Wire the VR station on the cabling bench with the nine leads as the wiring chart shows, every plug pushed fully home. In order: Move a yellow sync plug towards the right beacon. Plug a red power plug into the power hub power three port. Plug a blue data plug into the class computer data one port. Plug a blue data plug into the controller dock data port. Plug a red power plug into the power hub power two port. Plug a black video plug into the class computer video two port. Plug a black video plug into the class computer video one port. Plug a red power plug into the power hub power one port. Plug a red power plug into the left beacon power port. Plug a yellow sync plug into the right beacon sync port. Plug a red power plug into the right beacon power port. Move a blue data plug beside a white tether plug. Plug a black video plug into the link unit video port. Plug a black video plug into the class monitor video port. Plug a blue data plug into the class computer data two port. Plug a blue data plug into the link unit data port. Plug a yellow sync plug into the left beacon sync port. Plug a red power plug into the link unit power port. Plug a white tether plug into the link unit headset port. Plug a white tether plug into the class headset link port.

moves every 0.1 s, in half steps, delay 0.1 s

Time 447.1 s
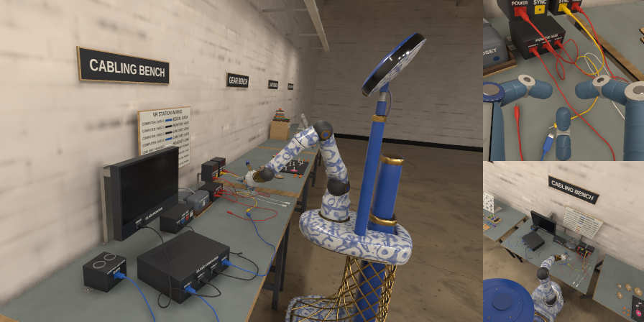C514 R512623646464547581593517531030t500478633i520512632m480511633e594538588

R526512469476512449500e487494555
R526506458470506452500e492494551
R524500452466500456500e496492544
R521496452465496464500e501494537
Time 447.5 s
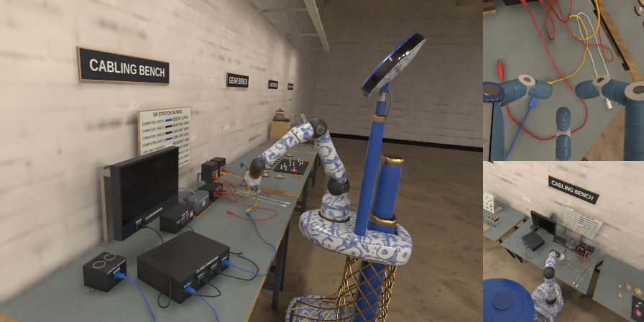C514 R519626638492569571596486525030t500478633i520512632m480511633e591536600

R517494456469494471500e503496530
R512492465476494479500e500498521
R505494479485496486500
R502498493
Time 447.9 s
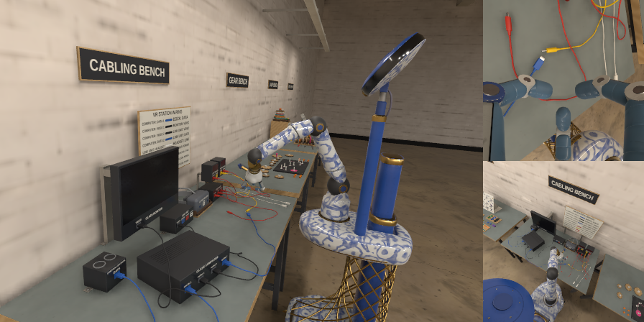C514 R523625629504583556591473533030t500478633i520512632m480511633e592535607

hold
R501500501499500501500
hold
R500500500500500500500t500502500i499499500m502499500
